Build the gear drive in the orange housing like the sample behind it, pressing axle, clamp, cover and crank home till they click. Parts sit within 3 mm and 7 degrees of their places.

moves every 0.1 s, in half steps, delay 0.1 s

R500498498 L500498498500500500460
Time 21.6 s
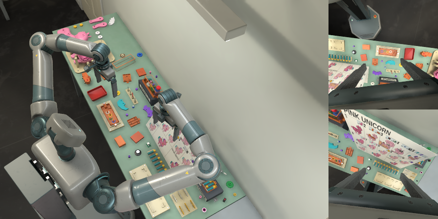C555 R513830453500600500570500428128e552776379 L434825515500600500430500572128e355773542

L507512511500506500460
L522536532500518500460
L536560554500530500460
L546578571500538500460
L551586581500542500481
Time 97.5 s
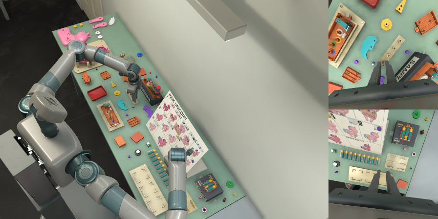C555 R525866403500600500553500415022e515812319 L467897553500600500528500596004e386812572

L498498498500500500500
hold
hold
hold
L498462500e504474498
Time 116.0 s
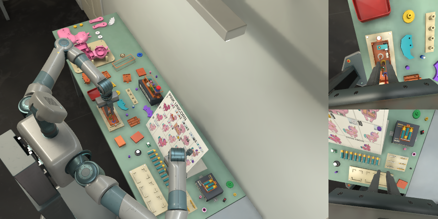C555 R525866403500600500553500415022e515812319 L430899524500600500588500548021e366814577

L498460500
L498444500
L500438498
L506436481e515456494
L516440462
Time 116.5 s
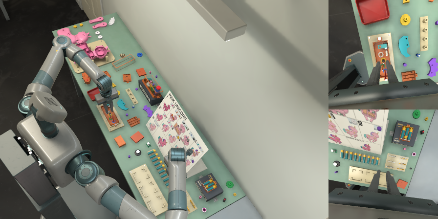C555 R525866403500600500553500415022e515812319 L430890523500600500588500548021e365809577

L532456428
L544474403500500500515
L552490386
L554496382
L553500380e636492437
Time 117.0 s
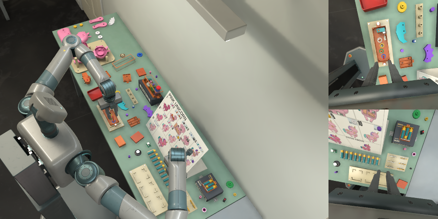C555 R525866403500600500553500415022e515812319 L439883504500600500588500548036e388803570

L553500380e631494429
L553500380
L553498378
L555498379
L555498379
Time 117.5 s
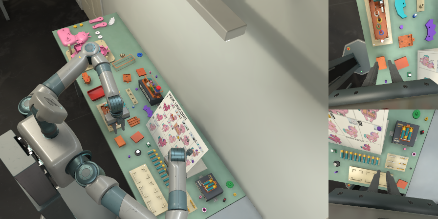C555 R525866403500600500553500415022e515812319 L450883482499600500588500548036e410802558

L553498380
L552502382
L545526395
L537550416
L522566447
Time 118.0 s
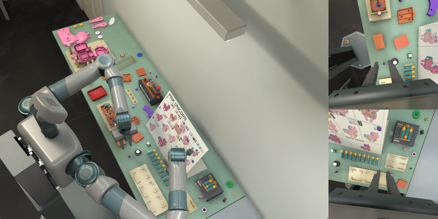C555 R525866402500600500553500415022e515812319 L462887456499600500588501548036e434805535

L509566475
L501548492
L498526498
hold
hold
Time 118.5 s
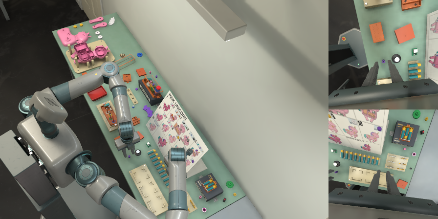C555 R525866403500600500553500416022e516812319 L464896453500600500588500548036e437812531

hold
hold
L498516500500500500489e504506496
Re500496500 L498532500
L498544500
L498544500
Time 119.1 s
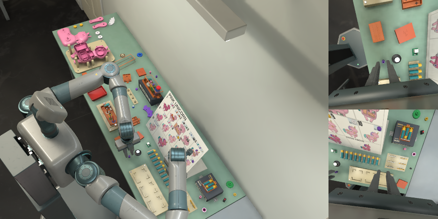C555 R525866403500600500553500415022e515811319 L464898453500600500588500548025e437812531

L498528500
hold
hold
L498498500500500498475
L498498500
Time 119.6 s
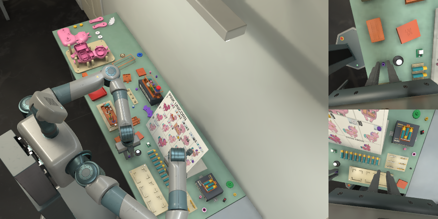C555 R525866403500600500553500415022e515812319 L464904453500600500588500548025e437817531

hold
hold
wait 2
L498460500
L496422502
L493386509
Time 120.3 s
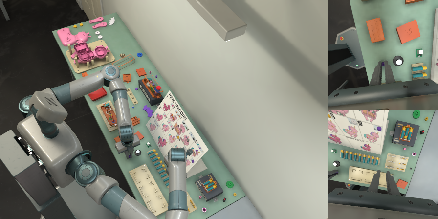C555 R525866403500600500553500415022e515812319 L464903453500600500588500548011e437816531

L484378522e478418522
L468404556e455432551
L452440592e430456580
L438474617e409480602
L434488630
